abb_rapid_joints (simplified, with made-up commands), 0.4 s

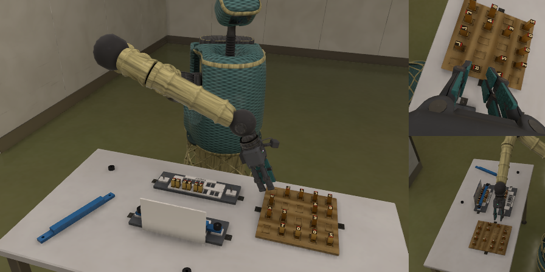R joints 127 27 58 116 115 42 2, 645 81 978, 13 40 -91, 95 -30 0, 34. Torso joints 543. Base. Camera 1622 -179 1703, -87 4 -49, 3 100 2
MoveAbsJ [127.3,27.3,58.4,116.1,115.0,41.5,2.3], v10, fine, tool0;
g_MoveTo 33.9;
Set_torso [543.5];
Set_base [0.0,0.0,0.0];

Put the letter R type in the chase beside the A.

MoveAbsJ [125.7,23.5,59.2,113.4,114.4,40.3,3.5], v100, fine, tool0;
Set_base [0.1,0.0,0.0];
